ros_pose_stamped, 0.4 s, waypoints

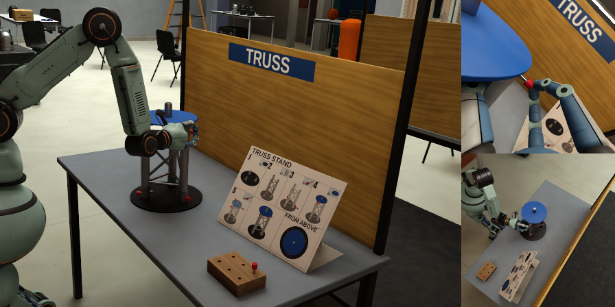R 537 -181 1006, 99 13 -6, 14 -97 20, 43, tips 0 -77 147, 3 -3 143, -6 -5 144. Base. Camera -548 -1310 1484, 70 63 -33, 68 -73 6
pose: {position: {x: 0.5365, y: -0.1810, z: 1.0062}, orientation: {x: 0.717, y: 0.120, z: 0.686, w: 0.024}}
gripper: {position: 0.0435}
thumb: {thumb_x: 0.0000, thumb_y: -0.0766, thumb_z: 0.1471}
index: {index_x: 0.0033, index_y: -0.0033, index_z: 0.1430}
middle: {middle_x: -0.0064, middle_y: -0.0048, middle_z: 0.1440}
base: {forward: 0.0000, left: 0.0000, turn_left: 0.000}

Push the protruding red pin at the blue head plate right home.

pose: {position: {x: 0.5362, y: -0.1718, z: 1.0080}, orientation: {x: 0.715, y: 0.147, z: 0.683, w: 0.029}}
gripper: {position: 0.0508}
thumb: {thumb_x: 0.0000, thumb_y: -0.0402, thumb_z: 0.1507}
index: {index_x: -0.0249, index_y: -0.0167, index_z: 0.1101}
middle: {middle_x: 0.0250, middle_y: -0.0176, middle_z: 0.1100}
base: {forward: 0.0000, left: 0.0001, turn_left: 0.000}
